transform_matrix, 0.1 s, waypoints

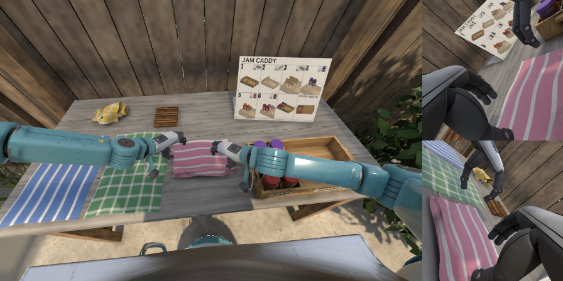R 418 -69 889, 22 15 -96, 72 64 27, 55, tips 15 12 124, 21 82 125, 4 82 125. L 475 101 890, 23 -15 -96, -72 63 -27, 55, tips 15 -12 124, 21 -82 125, 4 -82 125. Base. Camera 129 -6 1394, 60 -5 -80, -8 -100 0
right matrix: -0.653 0.724 0.222 0.418 0.756 0.636 0.152 -0.069 -0.031 0.267 -0.963 0.889; gripper: 0.055; thumb: 0.015 0.012 0.124; index: 0.021 0.082 0.125; middle: 0.004 0.082 0.125
left matrix: -0.651 -0.724 0.227 0.475 -0.758 0.634 -0.155 0.101 -0.032 -0.273 -0.961 0.890; gripper: 0.055; thumb: 0.015 -0.012 0.124; index: 0.021 -0.082 0.125; middle: 0.004 -0.082 0.125
base: 0.000 0.000 0.000

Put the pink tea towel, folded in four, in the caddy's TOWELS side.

right matrix: -0.747 0.639 0.183 0.419 0.663 0.734 0.146 -0.056 -0.041 0.231 -0.972 0.886; gripper: 0.056; thumb: 0.015 0.011 0.124; index: 0.021 0.083 0.125
left matrix: -0.746 -0.640 0.185 0.485 -0.665 0.732 -0.146 0.091 -0.042 -0.232 -0.972 0.887
